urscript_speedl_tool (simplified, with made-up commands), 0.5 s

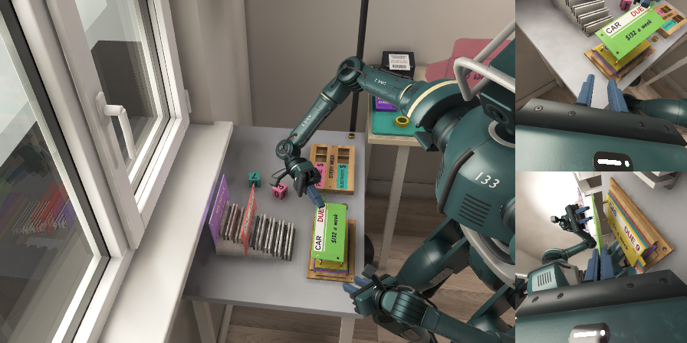R 126 1072 1015, 39 23 -89, -8 97 22, 2. L 186 1092 755, -43 57 70, 85 0 52, 25. Base. Camera 1161, -3 68 74, 100 5 0

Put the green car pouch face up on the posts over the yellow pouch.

right: speedl(in_tool([-0.014, 0.014, 0.012, 0.08, -0.03, 0.18]), a=5)
right: rq_move(255)
left: speedl(in_tool([0.000, 0.000, 0.000, 0.00, 0.00, 0.00]), a=5)
left: rq_move(197)
set_base([0.000, 0.000, 0.000])
